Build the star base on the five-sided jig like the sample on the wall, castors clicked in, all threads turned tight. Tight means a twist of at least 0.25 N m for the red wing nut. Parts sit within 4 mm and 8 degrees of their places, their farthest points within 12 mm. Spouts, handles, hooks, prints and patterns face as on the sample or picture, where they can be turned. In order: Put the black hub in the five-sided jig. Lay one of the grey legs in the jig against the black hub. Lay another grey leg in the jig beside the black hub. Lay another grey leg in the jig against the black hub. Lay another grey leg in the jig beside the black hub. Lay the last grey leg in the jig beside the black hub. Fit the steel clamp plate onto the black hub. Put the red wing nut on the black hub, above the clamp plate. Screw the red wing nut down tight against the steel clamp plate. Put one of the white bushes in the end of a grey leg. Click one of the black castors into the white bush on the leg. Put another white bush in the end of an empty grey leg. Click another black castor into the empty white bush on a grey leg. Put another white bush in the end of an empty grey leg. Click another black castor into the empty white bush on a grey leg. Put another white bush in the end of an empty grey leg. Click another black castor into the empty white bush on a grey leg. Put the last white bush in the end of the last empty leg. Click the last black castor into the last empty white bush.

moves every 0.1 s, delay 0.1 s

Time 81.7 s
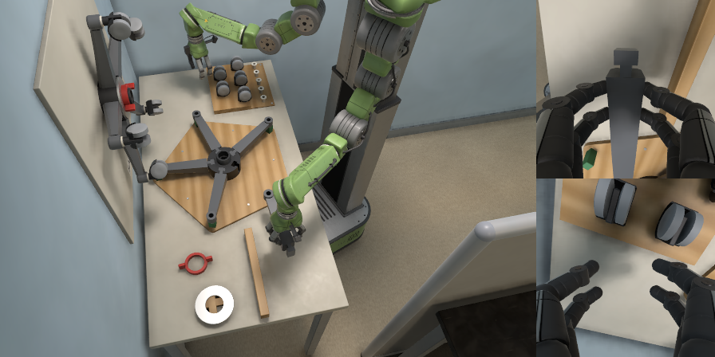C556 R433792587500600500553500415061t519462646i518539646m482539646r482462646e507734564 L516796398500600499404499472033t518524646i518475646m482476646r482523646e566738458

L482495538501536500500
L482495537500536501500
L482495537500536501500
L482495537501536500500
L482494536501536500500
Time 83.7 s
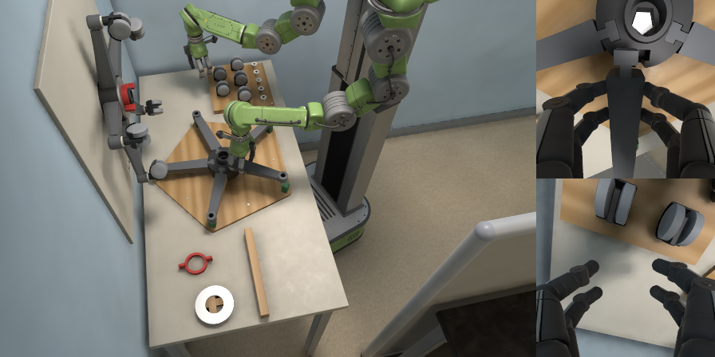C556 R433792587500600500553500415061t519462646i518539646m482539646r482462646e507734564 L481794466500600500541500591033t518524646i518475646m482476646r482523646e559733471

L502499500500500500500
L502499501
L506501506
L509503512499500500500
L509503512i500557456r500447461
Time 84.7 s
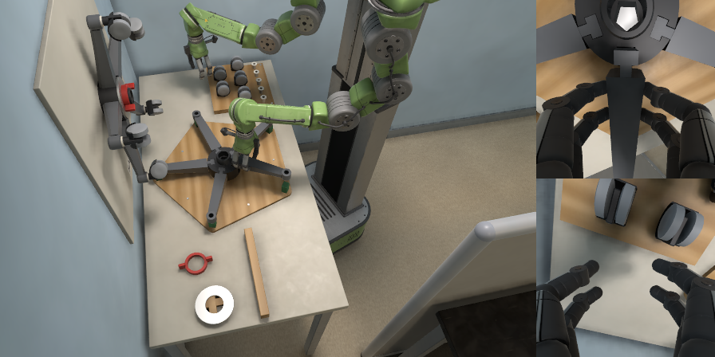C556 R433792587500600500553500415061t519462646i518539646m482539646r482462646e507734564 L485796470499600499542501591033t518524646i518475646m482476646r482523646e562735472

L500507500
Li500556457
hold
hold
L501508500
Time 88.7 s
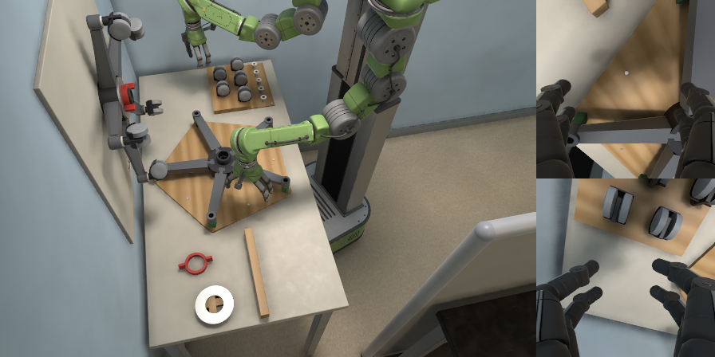C556 R433777587500600500553500415061t519462646i518539646m482539646r482462646e506729564 L488796440500600501405500532126t519572647i518428646m482428646r482572647e560737466

L503497477499464500500
L503498477500464500500
L504497477500464500500
L504497478500464500500
L503497477499464500500
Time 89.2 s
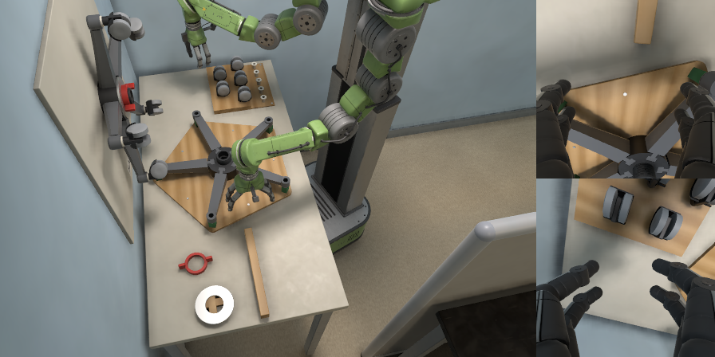C556 R433777587500600500553500415061t519462646i518539646m482539646r482462646e506729564 L489795428500600501405500468126t519572647i518428646m482428646r482572647e558738462

L503497477499464500500
L504497477500464500500
L504498478500464500500
L504497477500464500500
L504497477499463500500
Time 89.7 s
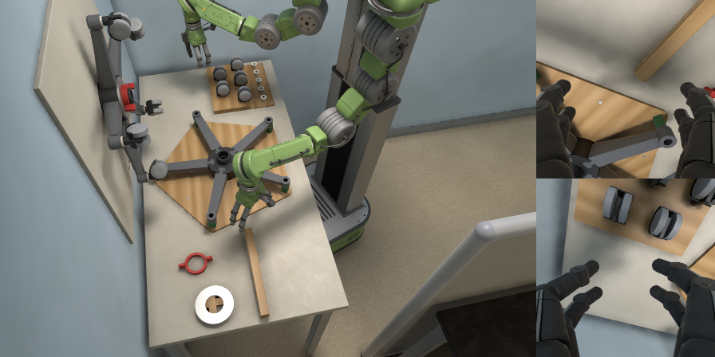C556 R433777587500600500553500415061t519462646i518539646m482539646r482462646e506729564 L490793416500600500443500418126t519572647i518428646m482428646r482572647e555738458

L503497477499463500500
Re501495500 L503498478500464500500e496500493
L504497477500464500500
L504497478500464500500
L504497477500464500500
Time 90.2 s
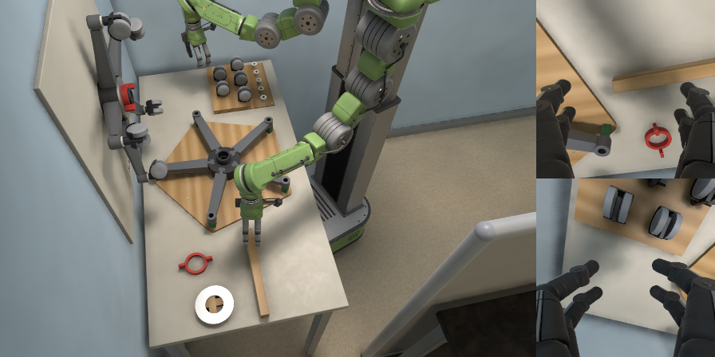C556 R433777587500600500553500415061t519462646i518539646m482539646r482462646e506728564 L492792403500600500511500401126t519572647i518428646m482428646r482572647e552737451

L504498478500464500500
L503497480499468500500
L503497483499472500500
L502498487500480500500
L502499492500487500500
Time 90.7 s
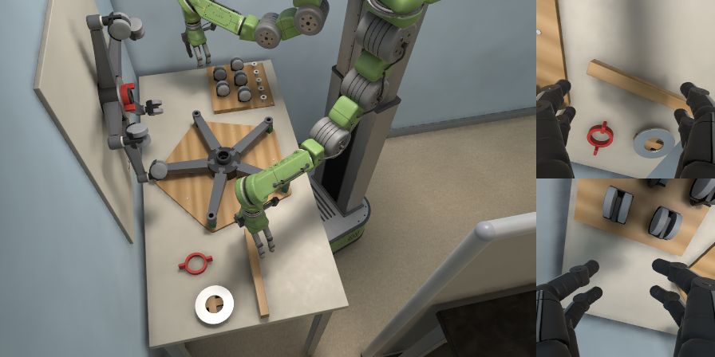C556 R433777587500600500553500415061t519462646i518539646m482539646r482462646e506728564 L493791394500600500560500420126t519572647i518428646m482428646r482572647e550735446

L501498496500493501500
hold
hold
L501500501
hold
hold
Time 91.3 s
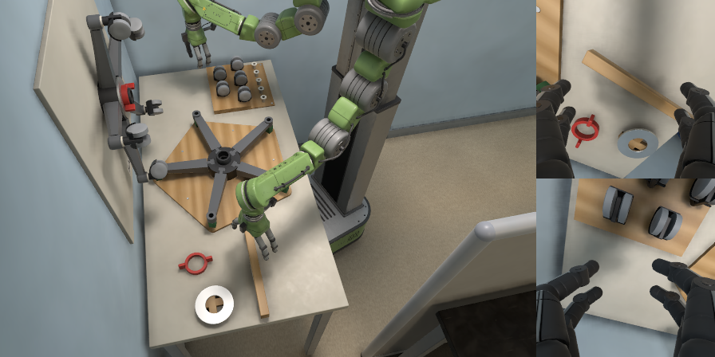C556 R433777587500600500553500415061t519462646i518539646m482539646r482462646e506728564 L493791392499600500569500428126t519572647i518428646m482428646r482572647e549735445

hold
R502499500
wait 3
B501503498
B504511494
B509522487
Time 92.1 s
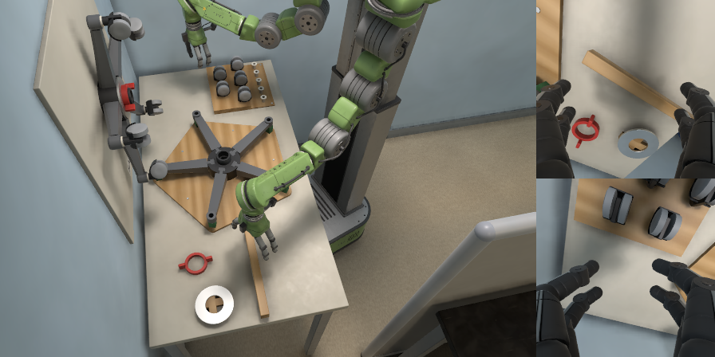C556 R434777587500600500553500415061t519462646i518539646m482539646r482462646e506728564 L493791392499600500569500428126t519572647i518428646m482428646r482572647e549735445

B514534480
B519544474
B522553470
B525559466
B526561464
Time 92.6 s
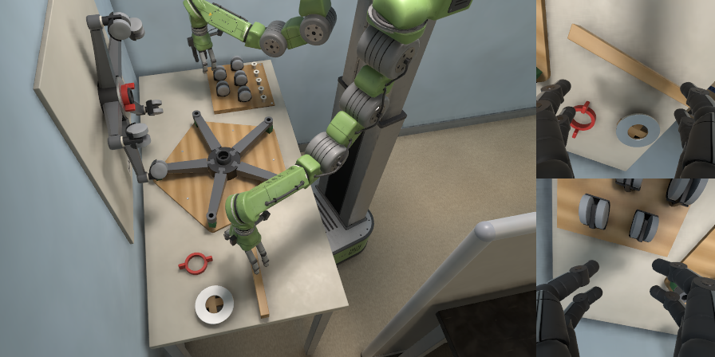C556 R441777577500600500546500411061t519462646i518539646m482539646r482462646e512728549 L486791378499600500564500423126t519572647i518428646m482428646r482572647e546735427

B528562463
B527561464
B525556466
B522550470
B518542475
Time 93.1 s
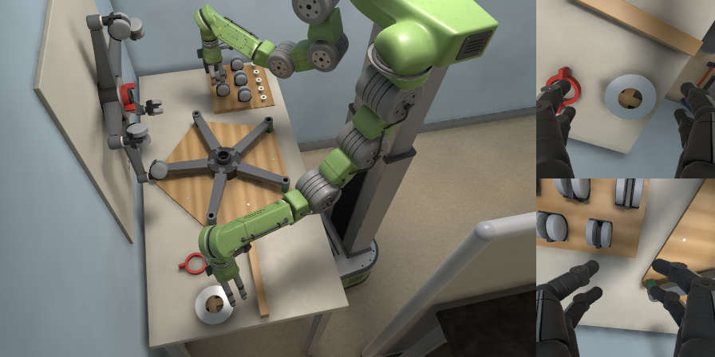C556 R452777559500600500535500406061t519462646i518539646m482539646r482462646e519728523 L471791356499600500553501416126t519572647i518428646m482428646r482572647e537735397

B513532481
L502498503499500500500 B508521487
hold
L501497504
hold
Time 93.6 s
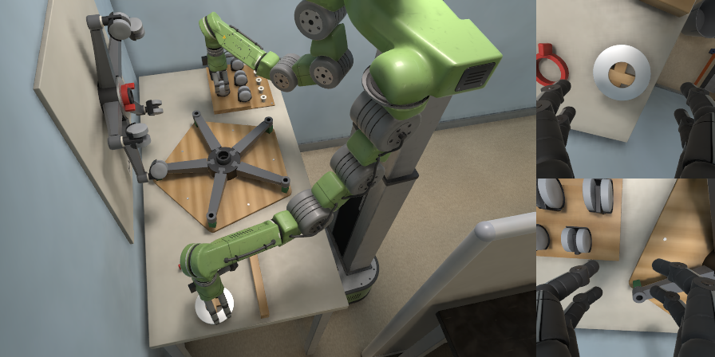C556 R457777550500600500529500404061t519462646i518539646m482539646r482462646e521728510 L463791346500600500548500412126t519572647i518428646m482428646r482572647e531735384

hold
hold
hold
hold
R501499499
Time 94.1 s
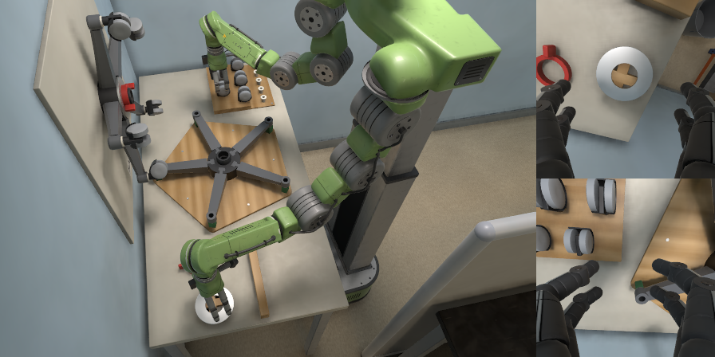C556 R457777551500600500529500404061t519462646i518539646m482539646r482462646e521728510 L463791347500600500548500412126t519572647i518428646m482428646r482572647e531735384

hold
hold
R501500501 L501499501
R501505500e499505500 L501504500e499505499
R501512499e499513500 L501513499e499513500
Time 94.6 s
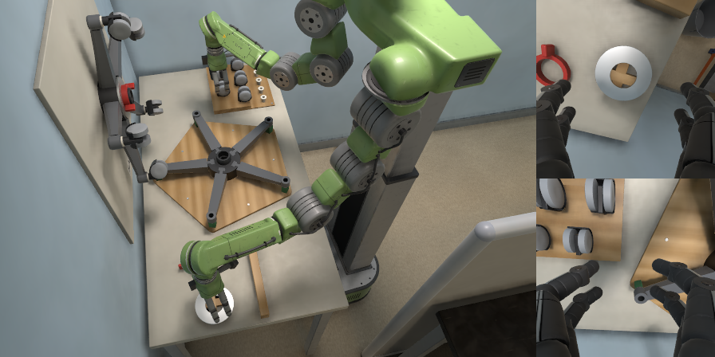C556 R457778551500600500529500404061t519462646i518539646m482539646r482462646e521728510 L463791347500600500548500412126t519572647i518428646m482428646r482572647e531735384

R501521499e499521500 L501522499e499520500
R501525500e500524500 L501526500e499522500
R501527500e500525500 L501526500e500523500
R501524500e500524500 L501523501e499523500
R501517500e499521500 L501516500e499522500
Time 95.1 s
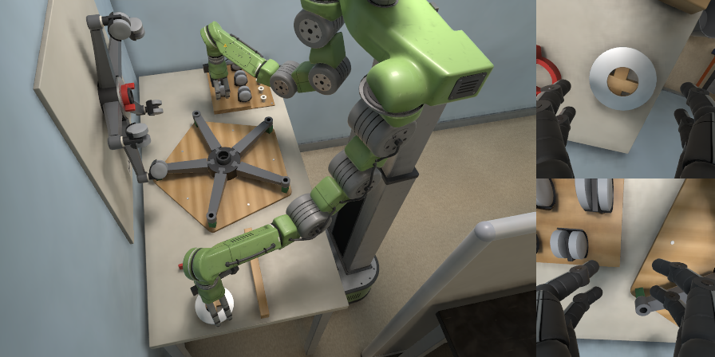C556 R457788551500600500529500404061t519462646i518539646m482539646r482462646e521738510 L463802347500600500548500412126t519572647i518428646m482428646r482572647e531744384

Re499512500 L501508500e499514500
hold
hold
hold
hold
